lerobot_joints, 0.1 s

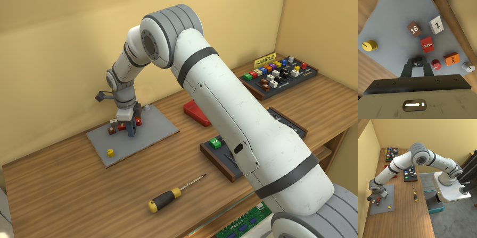R joints -4 57 77 0 46 -48, 708 49 875, 0 1 -100, 79 -62 0, 26. Torso joints 567. Base. Camera 3 267 1541, 65 -38 -66, -55 -83 -6
{"j1.pos": -4.3, "j2.pos": 56.5, "j3.pos": 77.2, "j4.pos": 0.4, "j5.pos": 46.1, "j6.pos": -48.0, "grip.pos": 23, "t1.pos": 566.9, "forward.pos": 0.0, "left.pos": 0.0, "turn_left.pos": 0.0}

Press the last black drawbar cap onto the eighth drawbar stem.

{"j1.pos": -4.2, "j2.pos": 56.5, "j3.pos": 77.2, "j4.pos": 0.4, "j5.pos": 46.1, "j6.pos": -48.0, "grip.pos": 0, "t1.pos": 566.9, "forward.pos": 0.1, "left.pos": -0.1, "turn_left.pos": 0.0}
